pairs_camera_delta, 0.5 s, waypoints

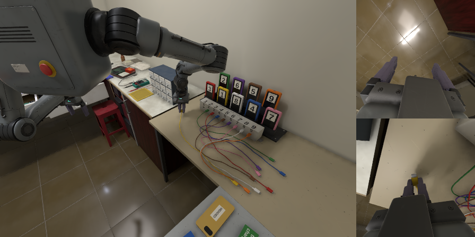R 26 -53 1075, 5 78 62, 97 10 -20, 15. L -630 -34 1045, 5 78 62, 98 7 -18, 94. Base. Camera 672, -5 -78 -62

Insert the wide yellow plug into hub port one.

R: position x=+76 y=-16 z=+16 rotation rx=+1.5 ry=+19.6 rz=+15.4 grip=-15 | L: position x=+0 y=+0 z=+0
